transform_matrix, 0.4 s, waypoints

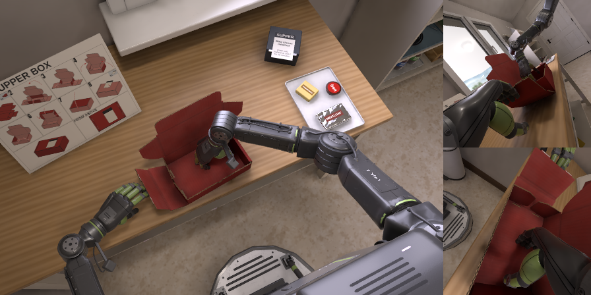R 506 0 813, -6 -38 -92, 14 91 -39, 73, tips 15 3 124, 21 90 125, 4 92 125, -12 91 122, -27 93 108. L 472 276 852, 26 -56 -78, -32 72 -62, 55, tips 15 -12 124, 21 -83 125, 4 -82 125, -13 -82 121, -27 -85 109. Base. Camera 148 165 1885, 34 -17 -92, -42 -91 1
right matrix: -0.989 0.136 -0.057 0.506 0.147 0.912 -0.384 0.000 0.000 -0.388 -0.922 0.813; gripper: 0.073; thumb: 0.015 0.003 0.124; index: 0.021 0.090 0.125; middle: 0.004 0.092 0.125; ring: -0.012 0.091 0.122; little: -0.027 0.093 0.108
left matrix: -0.911 -0.320 0.258 0.472 -0.411 0.716 -0.564 0.276 -0.005 -0.620 -0.785 0.852; gripper: 0.055; thumb: 0.015 -0.012 0.124; index: 0.021 -0.083 0.125; middle: 0.004 -0.082 0.125; ring: -0.013 -0.082 0.121; little: -0.027 -0.085 0.109
base: 0.000 0.000 0.000

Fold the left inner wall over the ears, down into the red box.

right matrix: -0.990 0.127 -0.062 0.504 0.141 0.897 -0.420 -0.003 0.002 -0.424 -0.906 0.800; gripper: 0.085; thumb: 0.015 0.004 0.124; index: 0.021 0.113 0.119; middle: 0.004 0.093 0.125; ring: -0.012 0.092 0.122
left matrix: -0.911 -0.324 0.254 0.474 -0.411 0.718 -0.561 0.269 -0.001 -0.616 -0.788 0.851; gripper: 0.056; thumb: 0.015 -0.012 0.125; index: 0.021 -0.082 0.125; ring: -0.013 -0.083 0.121
base: 0.000 0.000 -0.001
